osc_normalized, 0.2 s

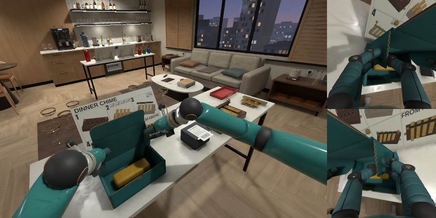R 612 -59 975, 63 37 -69, 12 -91 -39, 0, tips 0 -9 146, 12 6 146, -12 7 145. L 593 141 973, 69 -24 -68, 6 -92 39, 0, tips 0 10 146, 12 -6 146, -12 -7 145. Base. Camera 163 134 1366, 75 -45 -49, -53 -85 -4

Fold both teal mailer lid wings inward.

[-0.085, -0.008, -0.070, 0.060, -0.124, 0.037, 1.00, 0.000, -0.008, 0.004, 0.000, 0.007, -0.001, 0.000, 0.007, 0.004, -0.080, -0.008, -0.069, -0.030, -0.126, -0.044, 1.00, 0.000, 0.005, 0.007, 0.000, -0.007, 0.003, 0.000, -0.007, 0.004, 0.000, 0.000, 0.000]
